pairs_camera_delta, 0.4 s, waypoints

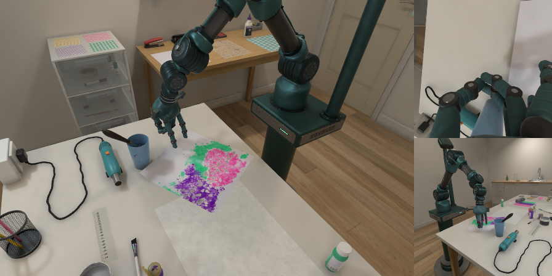R -176 -39 975, -28 64 71, 82 55 -17, 0, tips 0 -6 143, 35 91 138, 12 4 146, -12 3 146, -35 91 138. Camera 667, 2 -77 -63

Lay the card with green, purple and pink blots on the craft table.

position x=-1 y=+1 z=+2 rotation rx=+0.5 ry=+0.0 rz=+0.0 thumb thumb_x=+0 thumb_y=+1 thumb_z=+0 index index_x=+0 index_y=+0 index_z=+0 middle middle_x=+0 middle_y=-1 middle_z=+0 ring ring_x=+0 ring_y=-1 ring_z=-1 little little_x=+0 little_y=+0 little_z=-1
